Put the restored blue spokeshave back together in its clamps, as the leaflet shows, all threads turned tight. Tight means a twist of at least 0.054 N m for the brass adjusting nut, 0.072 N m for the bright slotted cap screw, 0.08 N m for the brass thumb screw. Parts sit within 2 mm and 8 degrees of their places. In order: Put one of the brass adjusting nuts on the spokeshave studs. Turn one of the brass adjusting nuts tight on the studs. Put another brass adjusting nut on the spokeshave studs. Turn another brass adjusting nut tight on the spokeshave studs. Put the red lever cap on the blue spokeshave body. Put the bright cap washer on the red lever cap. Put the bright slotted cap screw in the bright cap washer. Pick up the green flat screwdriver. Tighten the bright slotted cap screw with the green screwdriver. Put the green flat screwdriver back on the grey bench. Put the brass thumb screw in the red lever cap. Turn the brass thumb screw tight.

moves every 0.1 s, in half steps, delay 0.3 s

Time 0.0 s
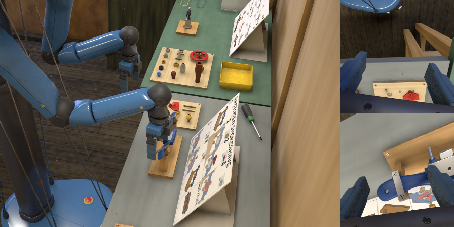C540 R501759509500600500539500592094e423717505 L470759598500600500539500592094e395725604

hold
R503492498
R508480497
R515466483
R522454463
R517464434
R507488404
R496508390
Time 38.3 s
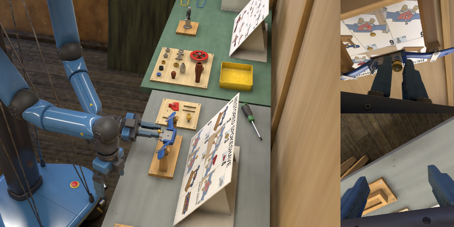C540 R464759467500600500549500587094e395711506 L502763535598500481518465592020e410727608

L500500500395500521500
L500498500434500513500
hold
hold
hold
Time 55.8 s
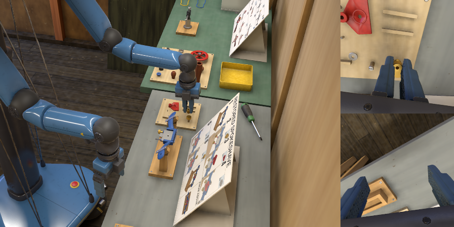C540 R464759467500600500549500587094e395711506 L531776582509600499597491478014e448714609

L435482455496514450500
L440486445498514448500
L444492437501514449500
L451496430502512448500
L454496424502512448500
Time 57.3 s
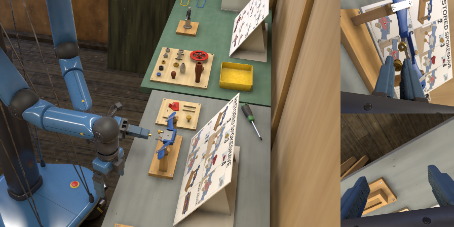C540 R464759467500600500549500587094e395711506 L492765531598509482499412452014e407727609

hold
hold
hold
L503500500
L507500499
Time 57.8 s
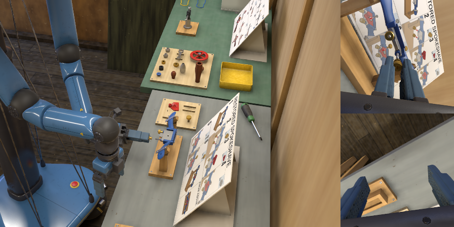C540 R464759468500600500549500587094e395711506 L493763526598500481491413451014e410725603

L509500498
L509500498
L509498498
L509498498
L509500498
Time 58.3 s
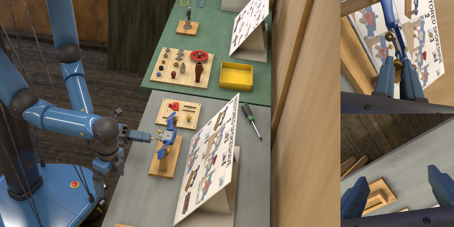C540 R464759467500600500549500587094e395711506 L494763526598500481491413451014e410725602

L510500500
L510500500
L509500498
L509500498
L512500499
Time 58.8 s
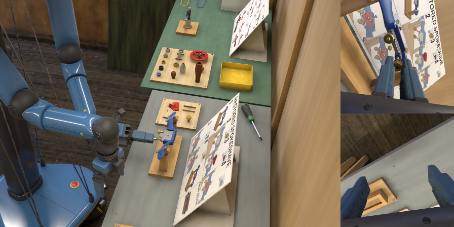C540 R464759467500600500549500587094e395711506 L497763525598500481491413451014e411725601

L510500500
L507500499
L504500499
L500500500
hold
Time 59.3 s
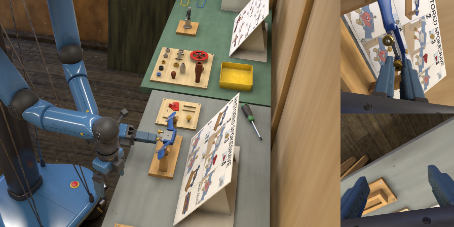C540 R464759467500600500549500587094e395711506 L499763525598500481491413451014e413724599

hold
hold
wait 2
L500500500545500490500
L500500500591500483500
L500500500604500480500
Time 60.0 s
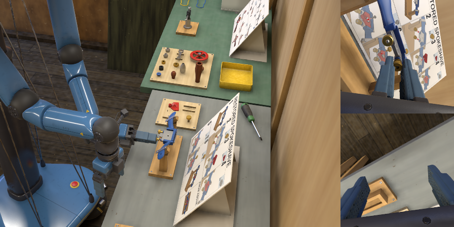C540 R464759467500600500549500587094e395711506 L499763525598500481491413451014e413724599

L500500500604500480500
L500500500607500481500
L500500500607500481500
L500500500605500482500
L500500500605500482500
